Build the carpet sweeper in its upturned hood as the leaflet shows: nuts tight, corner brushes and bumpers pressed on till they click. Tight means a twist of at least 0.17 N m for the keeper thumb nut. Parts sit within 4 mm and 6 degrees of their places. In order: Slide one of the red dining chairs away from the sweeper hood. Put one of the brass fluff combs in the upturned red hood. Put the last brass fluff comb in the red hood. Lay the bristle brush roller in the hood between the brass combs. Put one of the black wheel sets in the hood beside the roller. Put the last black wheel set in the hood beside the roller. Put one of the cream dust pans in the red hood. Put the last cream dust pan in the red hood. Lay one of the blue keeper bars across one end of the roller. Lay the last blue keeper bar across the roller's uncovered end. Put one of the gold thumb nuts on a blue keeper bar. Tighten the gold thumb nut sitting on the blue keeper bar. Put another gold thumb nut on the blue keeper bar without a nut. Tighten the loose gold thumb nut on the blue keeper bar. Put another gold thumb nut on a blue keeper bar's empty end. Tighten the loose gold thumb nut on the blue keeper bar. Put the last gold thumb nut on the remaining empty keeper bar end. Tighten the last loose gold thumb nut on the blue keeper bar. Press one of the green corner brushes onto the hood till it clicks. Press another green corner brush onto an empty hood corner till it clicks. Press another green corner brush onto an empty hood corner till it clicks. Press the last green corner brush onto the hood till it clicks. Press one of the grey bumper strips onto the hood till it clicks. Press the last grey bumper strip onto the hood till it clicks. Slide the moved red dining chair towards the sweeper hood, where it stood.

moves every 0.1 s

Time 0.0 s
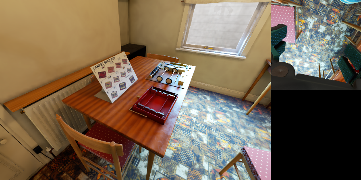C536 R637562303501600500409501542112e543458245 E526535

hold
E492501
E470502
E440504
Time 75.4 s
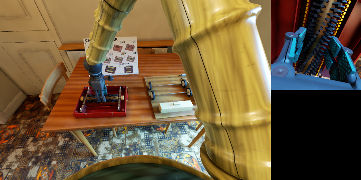C545 R446635367500600500505500400051e509485320 E492544

R500504499
R500502499
hold
hold
R500501499500501500510
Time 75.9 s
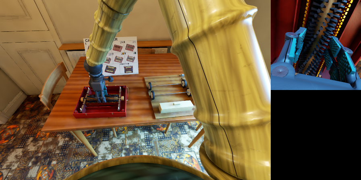C545 R446636367500600500505500400051e508486320 E492544

R500501499500501500507
hold
hold
R500496500
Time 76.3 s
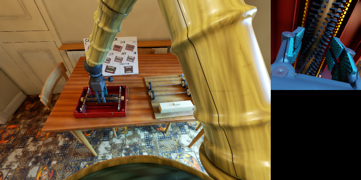C545 R446636366500600500504500400058e508486320 E492544

R500488500
R501481501500504500500
R504478502500510500500
R509479503499514500500
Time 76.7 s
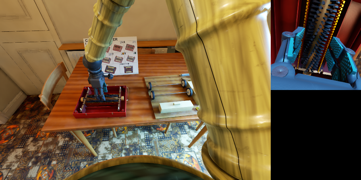C545 R447629367500600500497500400058e510482316 E492544

R516482506499517500500
R525486510500518500500
R532490512500518500500
R537493514500518500497
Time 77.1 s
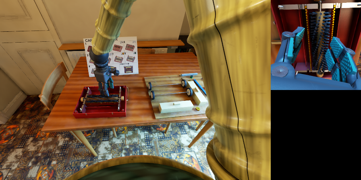C545 R457623371500600500470500405058e515477312 E492544

R539496516499518500500
R539497516499518499496
R538498515500518499500
R537498514500518499500
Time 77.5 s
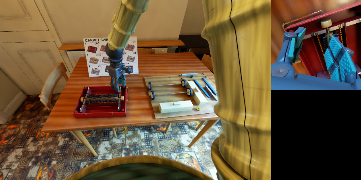C545 R474621378500600500445500417054e522474312 E492544

R537498514500518499500
R537498515500518499500
R537498515500518500500
R537498514500518500500
